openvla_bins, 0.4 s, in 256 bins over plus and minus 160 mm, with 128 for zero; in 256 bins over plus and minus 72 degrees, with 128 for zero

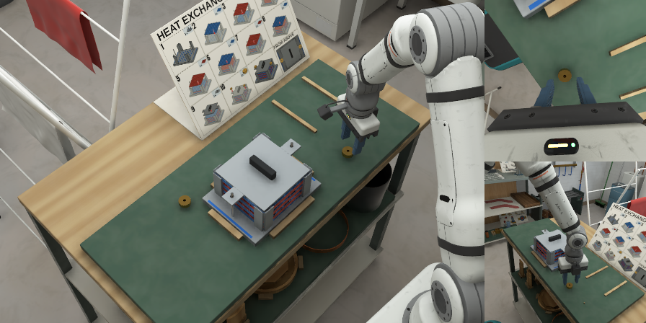R 261 -47 1448, 1 59 81, -42 -73 54, 42. Base. Camera 2047, -1 -60 -80

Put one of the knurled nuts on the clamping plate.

127 132 132 128 128 128 97 128 128 128
